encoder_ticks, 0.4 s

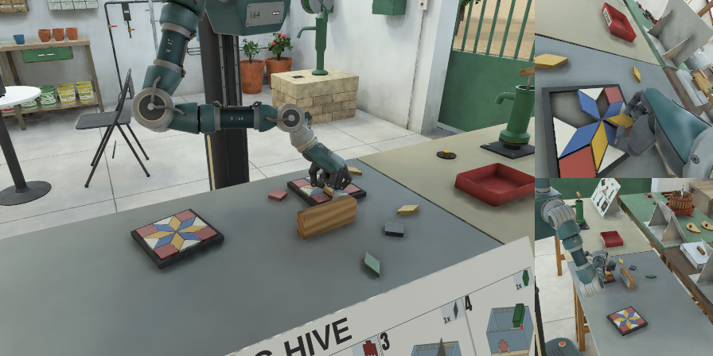R joints 7 33 -51 110 8 -54 30, 394 -29 827, 1 0 -100, 88 48 1, 13, tips 18 27 107, 18 65 107, 6 45 63, -10 42 56, -22 41 51. Torso joints 844. Base. Camera 956 -732 1312, -68 59 -45, 67 75 -3
2125,2428,1470,3297,2137,1435,2390,13,18,27,107,18,65,107,6,45,63,-10,42,56,-22,41,51,844,0,0,2048

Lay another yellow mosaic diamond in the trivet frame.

2078,2450,1488,3297,2094,1556,2408,0,18,30,105,19,60,105,6,44,63,-10,42,57,-21,41,52,844,0,0,2048
